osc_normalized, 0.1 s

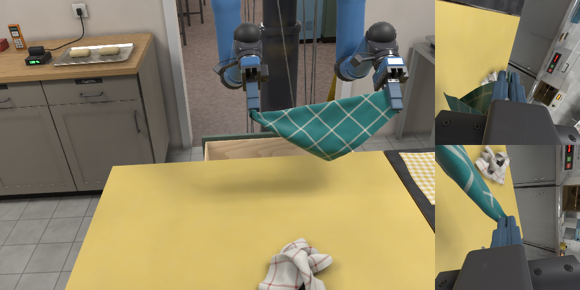R 591 -155 1080, 82 1 -57, 57 -3 82, 2. L 596 205 1055, 82 -3 -58, 58 5 81, 7. Base. Camera 1492 -210 1547, -84 -4 -54, -1 100 -7

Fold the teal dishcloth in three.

[0.001, -0.005, -0.025, -0.013, 0.003, 0.007, 0.95, -0.006, 0.017, 0.022, 0.029, 0.000, -0.001, 0.86, 0.000, 0.000, 0.000]
